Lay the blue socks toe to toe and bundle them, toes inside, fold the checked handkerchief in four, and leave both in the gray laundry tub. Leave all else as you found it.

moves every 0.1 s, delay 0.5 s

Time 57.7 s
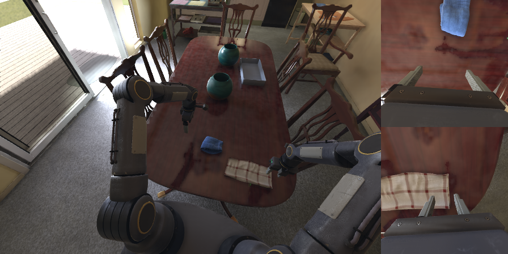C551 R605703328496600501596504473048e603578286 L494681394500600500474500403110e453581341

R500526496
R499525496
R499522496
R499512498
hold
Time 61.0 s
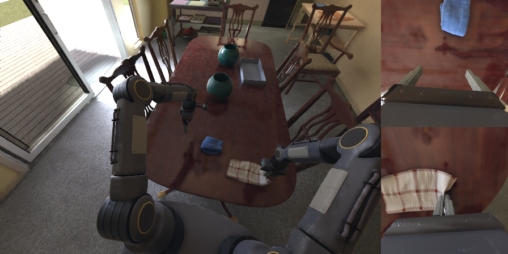C551 R597707328499600501596501472003e597578292 L494681394500600500474500403110e453581341

R483485504
R474481507
R469483508499500499500
R467488509498500495500
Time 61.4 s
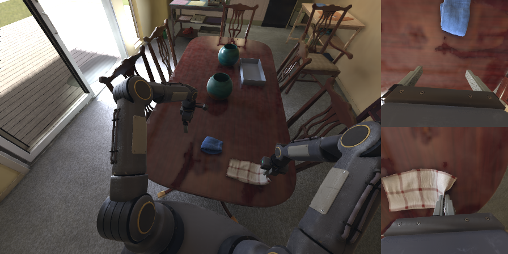C551 R596705328500600500596500472003e596577291 L494681394500600500474500403110e453581341

R467493509497500491500
R469497508497500488500
R473500507496500486500
R477507506495499483500
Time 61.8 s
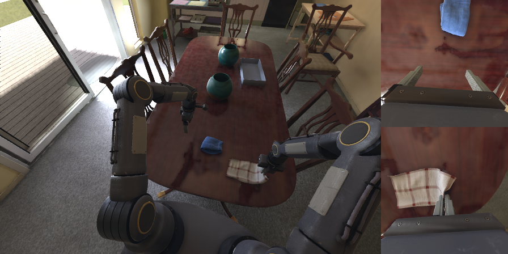C551 R590700330500600500596500472003e592573292 L494681394500600500474500403110e453581341

R482513504495500481500
R483517504495500481500
R483516504495500483500
R482517504496500484500
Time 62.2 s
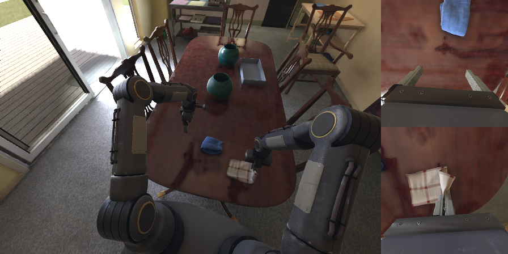C551 R577697334510599497595489472003e575570298 L494681394500600500474500403110e453581341

R481517504496500486500
R481516504497500490500
R483515504498500494517
R487512503499500496500
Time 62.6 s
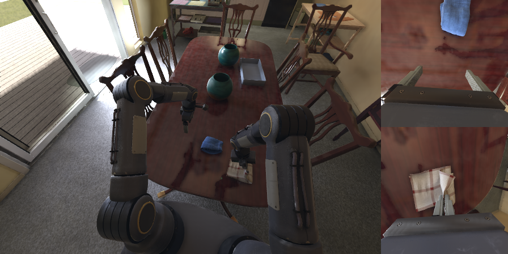C551 R569701336535593490590464474003e549577306 L494681394500600500474500403110e453581341

R490509502
hold
hold
R501498500
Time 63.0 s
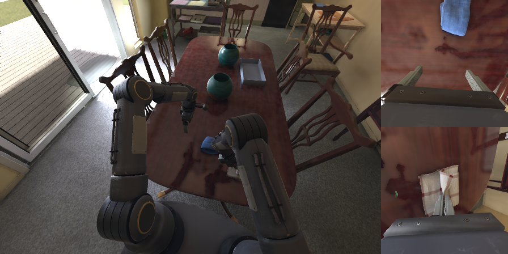C551 R561708339552584485581446476003e532590310 L494681394500600500474500403110e453581341

R501497499
R500496499
R499495499
R496492500
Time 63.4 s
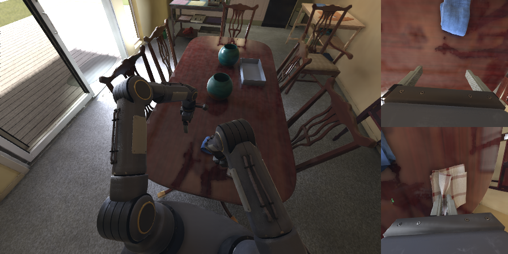C551 R557712340555582484579442477019e528596311 L494681394500600500474500403110e453581341

R493489501
R488485503
R486481503
R489477502501500502500
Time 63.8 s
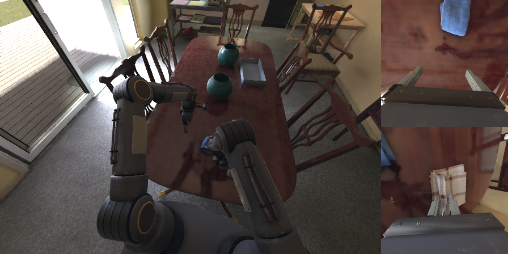C551 R557712340555582484579443477020e528595311 L494681394500600500474500403110e453581341

R494475500501500504500
R498473500504500512500
R501473499506500520540 L502500498
R507483498507500523540 L510502495
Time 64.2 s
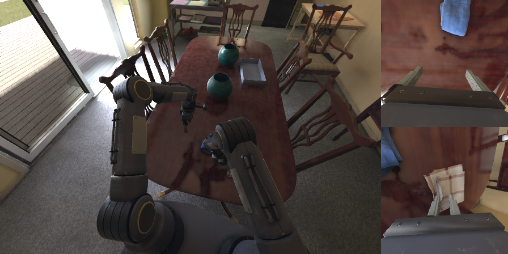C551 R554708341555582484579443477020e527592310 L494681394500600500474500403110e453581341

R514495495506500522540 L521505490
R526506491505500520540 L538510481
R537509489506500519527 L553515473
R544511486505500518500 L564518469
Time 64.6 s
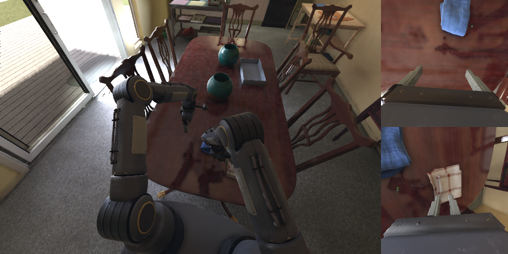C551 R550698341549586486583449476020e531582306 L494681394500600500474500403110e453581341

R543511486505500516500 L564518469
R535509489504500512500 L552515475
R524506492503500507500 L535510482
R512503495501500504500 L517505491
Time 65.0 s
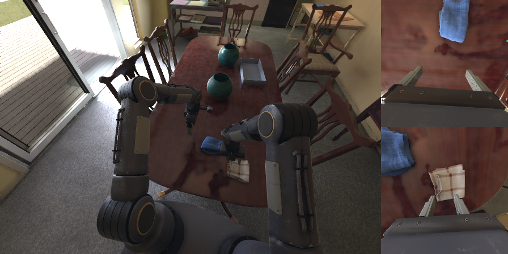C551 R556694340520598494594479473053e553570303 L502684391500600500474500403110e458582341

L506501496
hold
L499499499
hold
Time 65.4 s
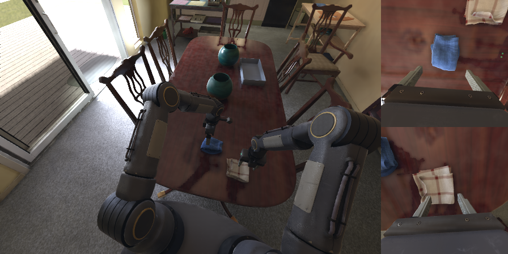C551 R572699335498600501596503472066e580572297 L526691379499600500474500403110e474586341

hold
hold
hold
hold
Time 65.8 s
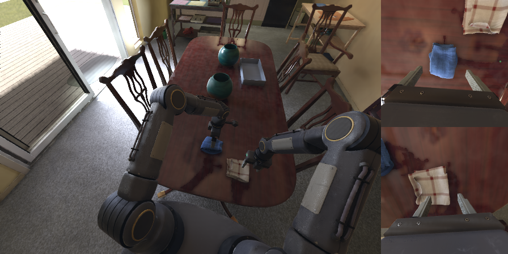C551 R575700334494600502596506472066e586573295 L531692377500600500474500403110e479588341

R499505499 L499506500500501500500
R499511499 L499515500
R498520499 L499526501
R498526499 L500533501500501500500
R498529499 L500537501
R498527498500500500487 L500537501
R498521498 L500531500501501499500
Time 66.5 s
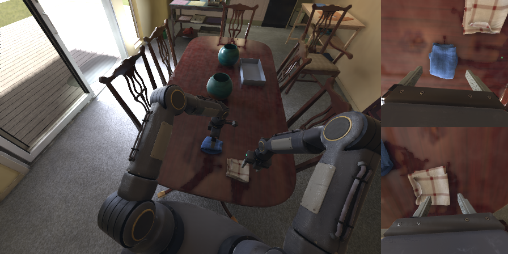C551 R575701334494600502596506472066e586573296 L531694377500600500473500404110e479588341

R499512499500500500485 L500522500501501499460
R499505499 L500511500500501500460
L499504499500500500460
hold
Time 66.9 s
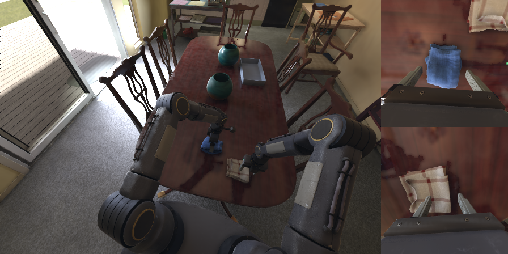C551 R575712334494600502596506472066e585581301 L531708378500600500472500404110e481597343

L499499500500500500460
L500499500500500500490
L500499500500500500490
L500499499500500500490
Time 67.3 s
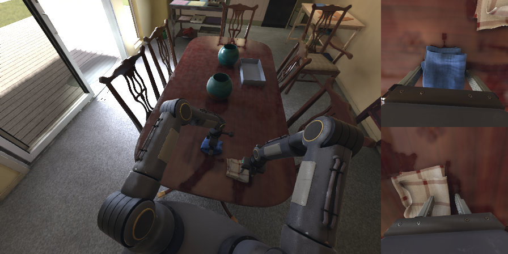C551 R575716334495600501596505472051e584585304 L531716378500600500471500404110e483605344

L500499499500500500490
L500499499500500500490
L499499500
L499499500501500500490
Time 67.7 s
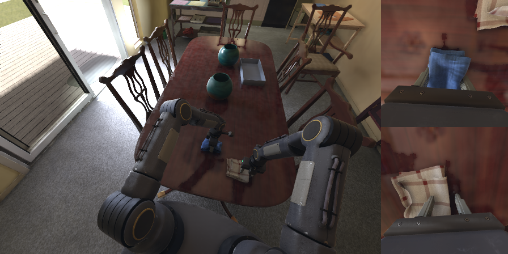C551 R575716334496600501596504472051e584585304 L531716378500600500472500404064e483605345

L499499499501500500490
L500499499500500500490
L499500500500500500490
L499500500500500500490
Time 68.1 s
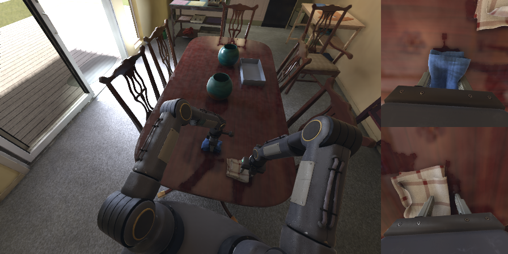C551 R575716334496600501596504472051e584585304 L531716378500600500472500404055e483605344

L499499499500500500490
L500499499500500500490
hold
L499500500500500500490
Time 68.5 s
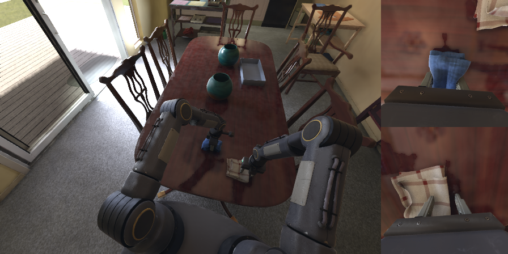C551 R575716334496600501596504472051e584585304 L531716378500600500472500404045e483604344

L499500500500500499490
L499500499500500499490
L500499499500500500490
L500500499500500500490
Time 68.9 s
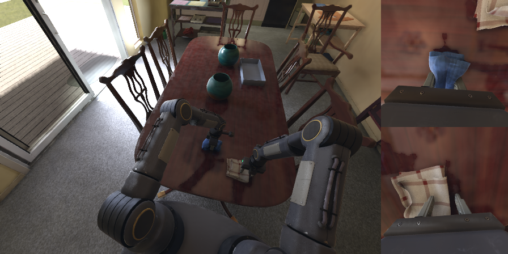C551 R575716334496600501596504472051e584585304 L531716378500600500471500404035e483605344

L500500499500500500490
L499500500500500500490
L499500500500500500491
L499500499500500500491
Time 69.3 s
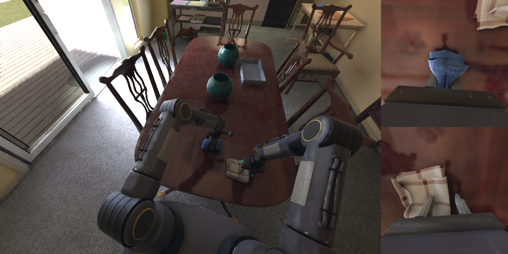C551 R575716334496600501596504472051e584585304 L531716378500600500472500404026e483605345

L499500499500500500491
hold
L499500500500500500492
L500500500500500500492
